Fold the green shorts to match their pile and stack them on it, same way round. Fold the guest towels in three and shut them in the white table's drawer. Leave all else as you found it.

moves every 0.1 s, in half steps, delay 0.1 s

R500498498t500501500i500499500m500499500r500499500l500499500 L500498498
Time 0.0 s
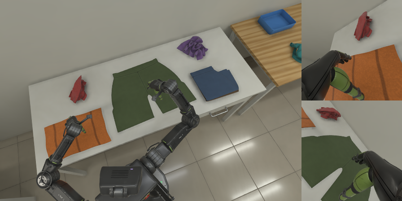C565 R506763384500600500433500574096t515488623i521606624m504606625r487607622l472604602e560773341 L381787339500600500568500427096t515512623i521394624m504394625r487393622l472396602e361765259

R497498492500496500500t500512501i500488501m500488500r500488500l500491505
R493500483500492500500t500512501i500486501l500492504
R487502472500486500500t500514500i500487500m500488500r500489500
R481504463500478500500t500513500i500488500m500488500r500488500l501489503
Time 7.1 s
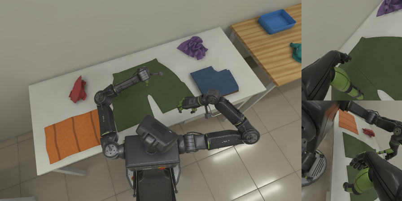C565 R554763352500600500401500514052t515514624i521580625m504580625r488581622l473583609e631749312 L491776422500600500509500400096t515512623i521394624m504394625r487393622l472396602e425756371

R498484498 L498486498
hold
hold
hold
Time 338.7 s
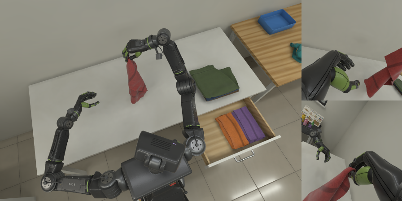C565 R472697400458591498410458495000t514550620i523557626m503557625r487551621l472553609e548722371 L415750369582542539539509409041t515481625i521425626m504425625r488424621l472422610e375753255

hold
hold
hold
hold
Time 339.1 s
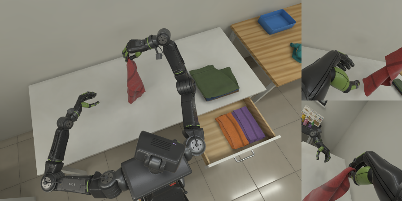C565 R472697400458591498410458495000t514550620i523557626m503557625r487551621l472553609e548722371 L415750369582542539539509409041t515481625i521425626m504425625r488424621l472422610e375753255

hold
hold
hold
hold
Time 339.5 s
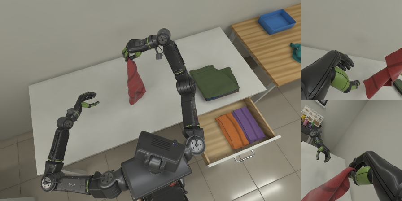C565 R472697400458591498410458495000t514550620i523557626m503557625r487551621l472553609e548722371 L415750369582542539539509409041t515481625i521425626m504425625r488424621l472422610e375753255

hold
hold
hold
hold
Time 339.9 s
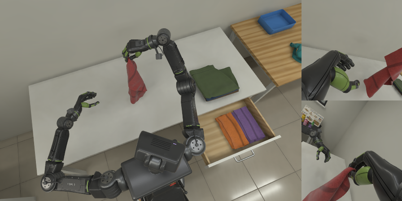C565 R472697400458591498410458495000t514550620i523557626m503557625r487551621l472553609e548722371 L415750369582542539539509409041t515481625i521425626m504425625r488424621l472422610e375753255

hold
hold
hold
hold
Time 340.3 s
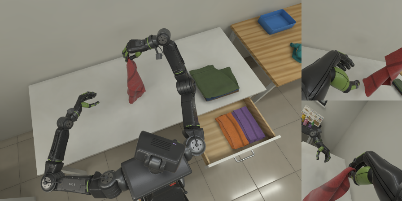C565 R472697400458591498410458495000t514550620i523557626m503557625r487551621l472553609e548722371 L415750369582542539539509409041t515481625i521425626m504425625r488424621l472422610e375753255

hold
hold
hold
hold
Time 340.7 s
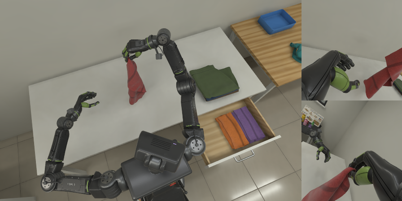C565 R472697400458591498410458495000t514550620i523557626m503557625r487551621l472553609e548722371 L415750369582542539539509409041t515481625i521425626m504425625r488424621l472422610e375753255

hold
hold
hold
hold
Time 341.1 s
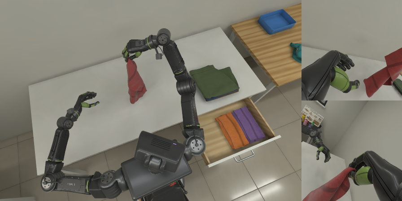C565 R472697400458591498410458495000t514550620i523557626m503557625r487551621l472553609e548722371 L415750369582542539539509409041t515481625i521425626m504425625r488424621l472422610e375753255

hold
hold
hold
hold
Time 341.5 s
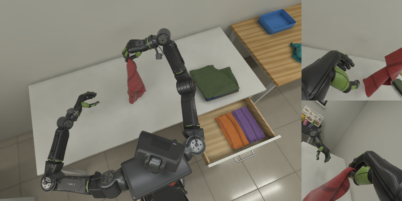C565 R472697400458591498410458495000t514550620i523557626m503557625r487551621l472553609e548722371 L415750369582542539539509409041t515481625i521425626m504425625r488424621l472422610e375753255

hold
hold
hold
hold
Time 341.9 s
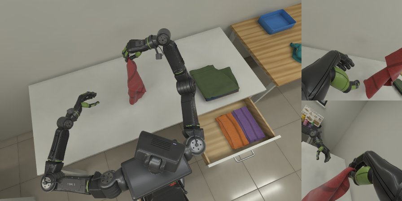C565 R472697400458591498410458495000t514550620i523557626m503557625r487551621l472553609e548722371 L415750369582542539539509409041t515481625i521425626m504425625r488424621l472422610e375753255

hold
hold
hold
hold
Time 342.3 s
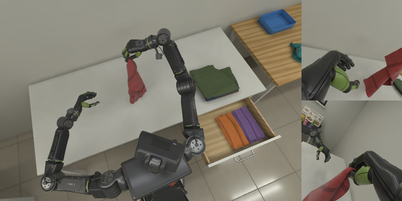C565 R472697400458591498410458495000t514550620i523557626m503557625r487551621l472553609e548722371 L415750369582542539539509409041t515481625i521425626m504425625r488424621l472422610e375753255

hold
hold
hold
hold
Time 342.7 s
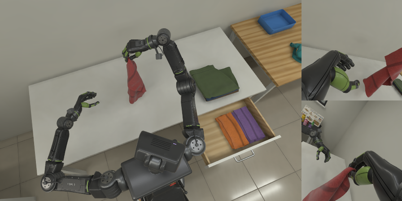C565 R472697400458591498410458495000t514550620i523557626m503557625r487551621l472553609e548722371 L415750369582542539539509409041t515481625i521425626m504425625r488424621l472422610e375753255

hold
hold
hold
R503498495500496500500 L504496499500502500500t500502500i500499500m500498500r500499500l500499499
R504500491500494500500 L504494501500506500500t500503500i500498500m500497500r500498500l500497500
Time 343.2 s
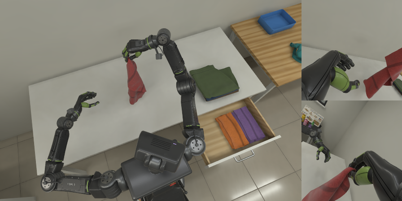C565 R472697400458591498410458495000t514550620i523557626m503557625r487551621l472553609e548722371 L415750369582542539539509409041t515481625i521425626m504425625r488424621l472422610e375753255

R503502485500490500500 L505492503498508500500i500498500r500498500
R505504483500486500500 L507492505498512500500
R505504481500484500500 L507490507498514500500
R504504479500482502500 L508488509498514500500
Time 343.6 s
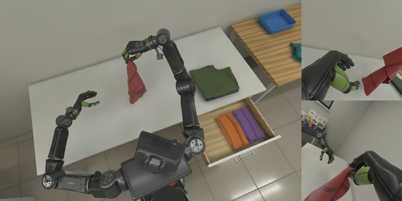C565 R472698397458591495410458489000t514550620i523557626m503557625r487551621l472553609e547722371 L416749370584542534534508406046t515484625i521423626m504422625r487422621l472419610e376754258

R504504479500482502500 L507488507498514500500
R504504477500482500500 L509490506500514500500
R504504477500482500500 L509490506500514500500
R504504477500482500500 L509488506498516498500
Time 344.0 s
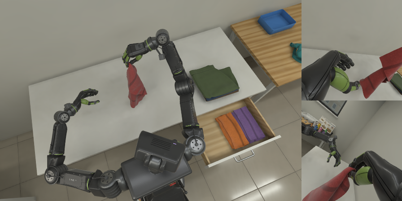C565 R473699393459590489413457477000t514550620i523557626m503557625r487551621l472553609e546724371 L417747371587543524524507403047t515484625i521423626m504422625r487422621l472419610e377756264

R504506479500482500500 L507488507498516498500
R504506479500480500500 L508490509498514500500
R504506479500480500500 L510490508498514500500
R504504477500482500500 L509490506498516500500
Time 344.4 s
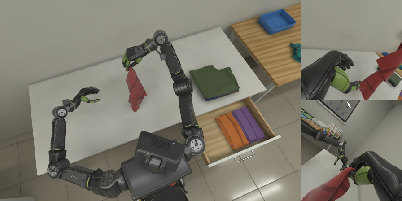C565 R473701388460590484416457465000t514550620i523557626m503557625r487551621l472553609e544724371 L419745373590542514513505401047t515484625i521423626m504422625r487422621l472419610e379756271

R504504477500482500500 L509488506498516500500
R504504477500482500500 L509488506498514500500
R504504479500482500500 L509490506498514500500
R504504479500482500500 L509490506498514500500
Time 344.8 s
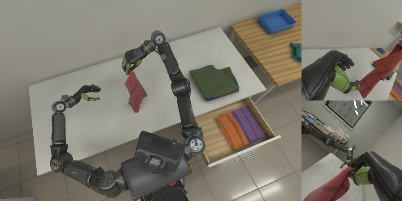C565 R473703384463591479422458454000t514550620i523557626m503557625r487551621l472553609e541725371 L420744374591542503501503400047t515484625i521423626m504422625r487422621l472419610e381755279

R504504479500482500500 L510490508498514500500
R502504477500482500500 L510490508500516500500
R502506477500482500500e491498498 L509490506500516498500
R504506477500482500500e496496499 L509488506498514498500
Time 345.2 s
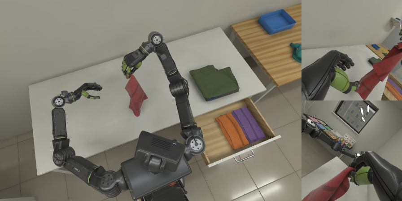C565 R473704380466591474429458444000t514550620i523557626m503557625r487551621l472553609e538725371 L422742376590542492490502401047t515484625i521423626m504422625r487422621l472419610e384753286

R506504479500482500500e498494498 L509488506498514500500
R504504477500482500500e491496498 L509488506498514500500
R502504479500482500500e489496496 L509490506498514500500
R502504479500484500500e491496498 L509492506498512500500
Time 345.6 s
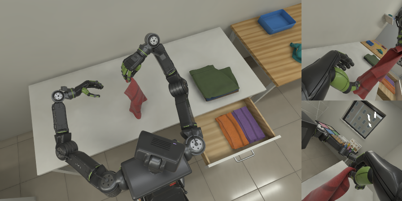C565 R474705375470591470437458435000t514550620i523557626m503557625r487551621l472553609e538725370 L423740377589541481479501402047t515484625i521423626m504422625r487422621l472419610e387750293

R503502483500488500500e498496498 L507492503500510500500
R504502487500492500500e500496500 L506494501500508500500
hold
R504498497500498500500
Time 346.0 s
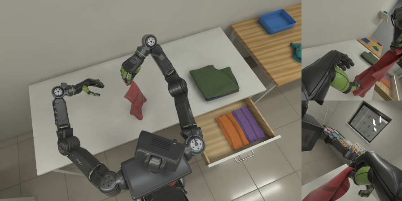C565 R474706372473591467443458430000t514550620i523557626m503557625r487551621l472553609e537724370 L424739378588541474472500404047t515484625i521423626m504422625r487422621l472419610e390747298

hold
hold
hold
L502498498
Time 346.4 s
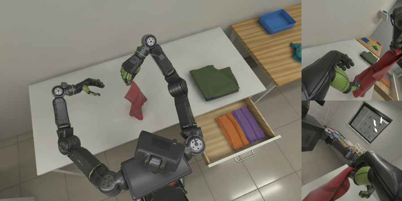C565 R474706372473591467443458429000t514550620i523557626m503557625r487551621l472553609e537724370 L424739378588541474471500404047t515484625i521423626m504422625r487422621l472419610e391747299

hold
L500498498
hold
hold
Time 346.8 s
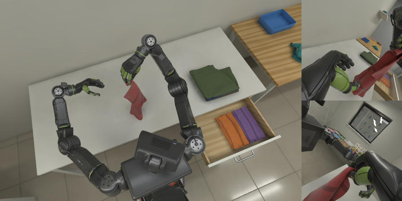C565 R474706372473591467443458429000t514550620i523557626m503557625r487551621l472553609e537724370 L424739378588541474471500404047t515484625i521423626m504422625r487422621l472419610e390747299

L504498497
hold
hold
hold
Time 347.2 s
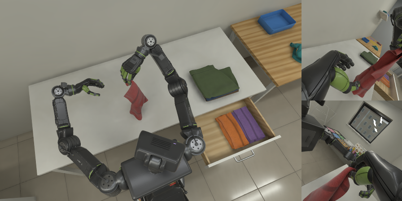C565 R474706372473591467443458429000t514550620i523557626m503557625r487551621l472553609e537724370 L424739378588541474471500404047t515484625i521423626m504422625r487422621l472419610e390747299

hold
hold
hold
hold
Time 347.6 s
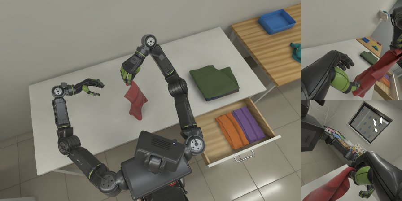C565 R474706372473591467443458429000t514550620i523557626m503557625r487551621l472553609e537724370 L424739378588541474471500404047t515484625i521423626m504422625r487422621l472419610e390747299

hold
hold
hold
hold
